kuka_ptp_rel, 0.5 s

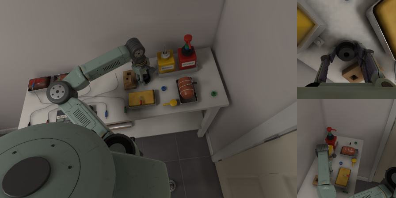R joints -62 106 85 113 73 88 63, 670 27 21, 0 0 -100, -91 41 0, 57. Torso joints 607. Base. Camera 187 -209 837, 39 21 -90, 17 -97 -16

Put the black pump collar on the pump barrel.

PTP_REL {A1 -0.11, A2 1.31, A3 -1.70, A4 -0.87, A5 -1.86, A6 1.24, A7 -1.02}
GRIP(51.7)
